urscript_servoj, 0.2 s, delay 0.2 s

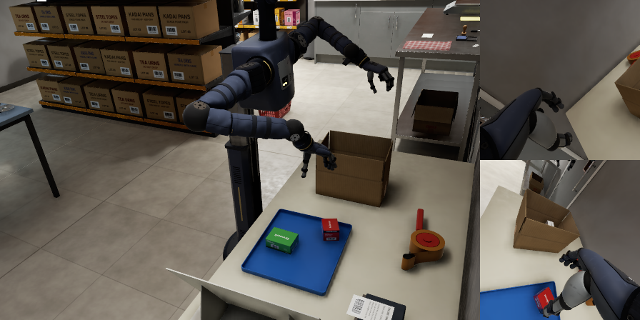R joints 99 98 -120 131 93 -41 -30, 347 -303 1014, 0 0 -100, 57 82 0, 91, tips 15 -6 125, 21 100 125, 4 100 126, -13 100 121, -28 100 105. L joints 31 95 -45 136 36 -34 59, 461 302 1112, 33 -9 -94, -91 24 -34, 50, tips 15 -14 125, 24 -79 125, 6 -79 125, -10 -40 66, -21 -39 60. Torso joints 809. Base. Camera 723 -1507 1786, -43 76 -49, 89 45 -9
servoj([1.7224, 1.7052, -2.0935, 2.2850, 1.6165, -0.7121, -0.5190]) # right
rq_move(13) # right
set_thumb([0.015, -0.006, 0.125]) # right
set_index([0.021, 0.100, 0.125]) # right
set_middle([0.004, 0.100, 0.126]) # right
set_ring([-0.013, 0.100, 0.121]) # right
set_little([-0.028, 0.100, 0.105]) # right
servoj([0.5457, 1.6560, -0.7853, 2.3809, 0.6233, -0.5922, 1.0365]) # left
rq_move(122) # left
set_thumb([0.015, -0.014, 0.125]) # left
set_index([0.024, -0.079, 0.125]) # left
set_middle([0.006, -0.079, 0.125]) # left
set_ring([-0.010, -0.040, 0.066]) # left
set_little([-0.021, -0.039, 0.060]) # left
set_torso([0.809])
set_base([0.000, 0.000, 0.0000])

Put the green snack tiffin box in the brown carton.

servoj([1.7438, 1.8987, -2.0987, 2.0383, 2.0131, -1.0459, -1.3506]) # right
rq_move(14) # right
servoj([0.5450, 1.6516, -0.7858, 2.3797, 0.6208, -0.5954, 1.0363]) # left
rq_move(121) # left
set_base([0.000, 0.000, -0.0003])
